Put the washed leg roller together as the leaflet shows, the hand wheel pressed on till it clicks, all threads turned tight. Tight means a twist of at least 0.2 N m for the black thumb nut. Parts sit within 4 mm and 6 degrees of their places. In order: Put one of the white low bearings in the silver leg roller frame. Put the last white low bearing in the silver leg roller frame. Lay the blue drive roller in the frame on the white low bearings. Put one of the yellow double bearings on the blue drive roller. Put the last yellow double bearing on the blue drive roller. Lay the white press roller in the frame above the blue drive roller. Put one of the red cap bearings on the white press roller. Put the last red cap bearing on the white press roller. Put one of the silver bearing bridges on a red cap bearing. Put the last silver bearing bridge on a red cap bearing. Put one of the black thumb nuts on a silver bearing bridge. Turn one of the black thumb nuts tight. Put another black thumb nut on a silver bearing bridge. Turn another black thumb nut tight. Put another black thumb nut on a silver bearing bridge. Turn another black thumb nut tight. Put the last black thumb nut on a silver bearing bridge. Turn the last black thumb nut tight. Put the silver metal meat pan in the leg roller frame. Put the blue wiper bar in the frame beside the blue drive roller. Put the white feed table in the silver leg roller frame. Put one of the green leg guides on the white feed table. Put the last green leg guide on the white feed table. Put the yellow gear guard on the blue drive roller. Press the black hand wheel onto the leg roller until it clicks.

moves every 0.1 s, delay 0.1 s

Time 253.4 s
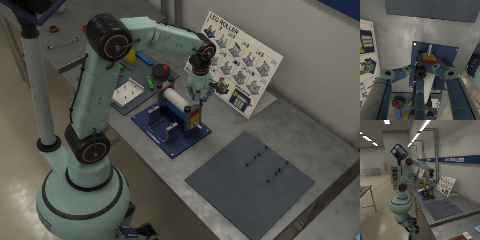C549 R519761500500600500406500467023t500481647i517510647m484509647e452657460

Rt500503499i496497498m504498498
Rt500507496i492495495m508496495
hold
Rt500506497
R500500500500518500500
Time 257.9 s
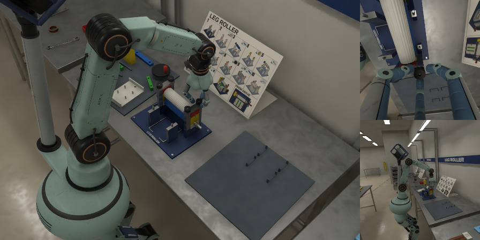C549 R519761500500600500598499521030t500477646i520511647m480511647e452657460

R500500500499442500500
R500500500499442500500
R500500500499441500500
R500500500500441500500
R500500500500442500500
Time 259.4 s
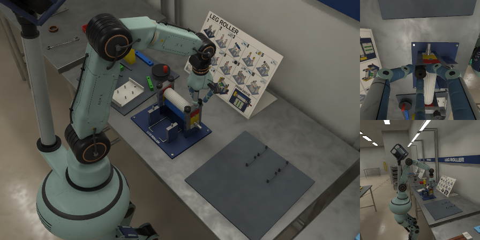C549 R519761500500600500404500470026t500479646i518511647m482510647e452657460

Rt500504500i495497500m505497500
R500500500t500504500i500500499m501500499
Rt500502499i495497497m504498498
Rt500505497i490494495m508496495
Rm509495496
R500500500501518500500
R500499500501542500500i492495496m508496497
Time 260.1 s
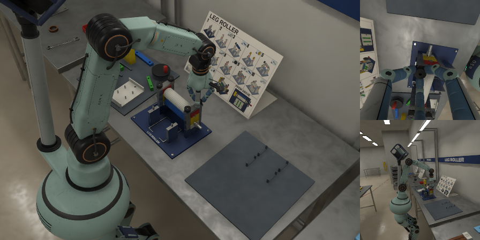C549 R519761500500600500404500471020t500482646i516509647m484508646e452657460

R500499500500555500500t500505498i491495496
R500500500500558500500t500506497i489495495m509495496
R500500500500558500500t500507497i488495495m509495495
R500500500501559500500t500508497i487495494m510495495
R500500500501558500500
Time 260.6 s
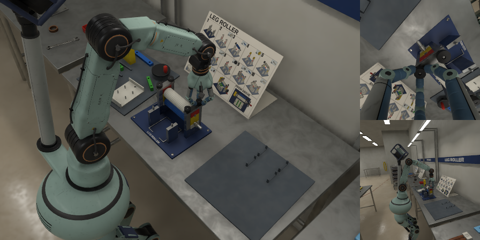C549 R519761500500600500426500568020t500482646i516509647m485508646e452657460

R500499500500559500500
R499500500500559500500m510495495
R499500500501558500500
R499499500501559500500
R499500500501559501500
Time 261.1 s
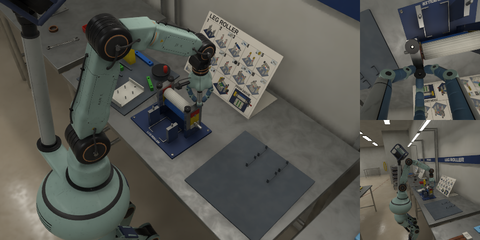C549 R519761500501600500528500596020t500482646i516509646m484508646e452657460

R499500501501558500500
R500500501500558500500i489494495
R500500501501558500500
R500500501501558500500
R500500501501559500500
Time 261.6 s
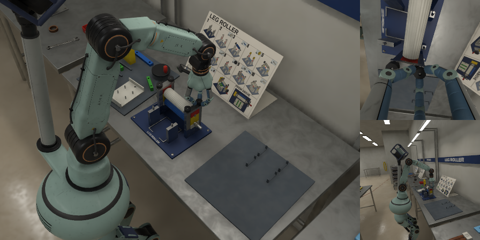C549 R519761500500600500599500516020t500482646i515509647m484508646e452657460

R500500501501558500500
R500500501501558500500
R500500501501558500500
R500500501500558500500
R500500501500559500500
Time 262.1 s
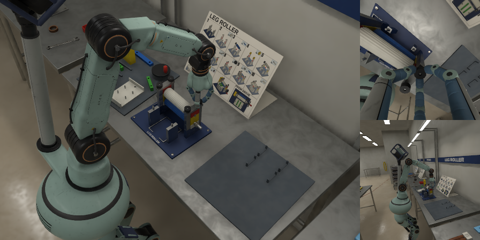C549 R519761500500600500558500419020t500482646i516509647m484508646e452657460

R501500501501559500500
R501500501501558500500
R501500501500557500500
R501500500500557500500t500506497i490494495m510495495
R500500500500541500500t500503499i495497498m505498498
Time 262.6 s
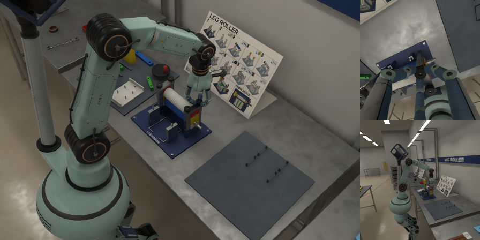C549 R519761500500600500453500412020t500483646i516509647m484509646e452657460

Rt500499500i501500500m499500500
R501500500500486500500t500498500i502502500m497501500
R501500500500461500500t500497500i502502500m497502500
R500500500500449500500
R500500500500446500500m499501500
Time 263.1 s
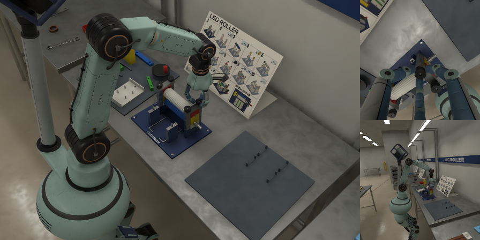C549 R519761500500600500465500406026t500480646i518511647m481510647e452657460

R500500500500445500500t500499500i501500500
R500500500500445500500t500499500
R500500500500446500500
R500500500500445500500m500501500
R500500500499446500500t500499500
